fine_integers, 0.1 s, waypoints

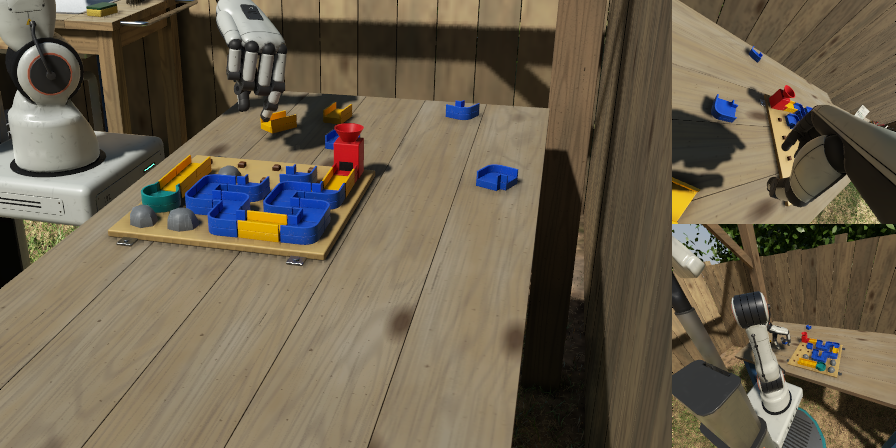R 406 126 92, -10 -16 -98, 78 -62 2, 35, tips 21 27 177, 21 106 178, 9 62 105, -14 57 94, -30 56 84. Base. Camera 971 -1283 545, -26 87 -42, 96 28 -1
40649,12627,9207,27340,13119,-2344,3530,2079,2722,17659,2103,10562,17806,923,6200,10492,-1378,5734,9398,-3035,5574,8439,0,0,0

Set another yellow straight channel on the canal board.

39113,27577,7299,27778,14604,-4,3616,1999,2728,17662,2101,10478,17798,920,6211,10516,-1381,5739,9395,-3022,5584,8311,32,74,0
